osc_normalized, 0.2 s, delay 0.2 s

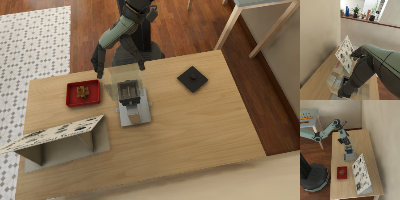R 797 137 1206, 45 11 -89, 27 -96 2, 115, tips 19 -18 144, 28 126 149, 6 122 150, -17 122 146. Base. Camera 1094 282 1679, -39 -6 -92, -11 99 -3

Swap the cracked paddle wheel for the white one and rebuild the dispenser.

[-0.003, -0.003, -0.025, 0.000, 0.000, 0.000, -0.87, 0.000, 0.000, 0.000, 0.000, 0.000, 0.000, 0.000, 0.000, 0.000, 0.000, 0.000, 0.000, 0.000, 0.000, 0.000]
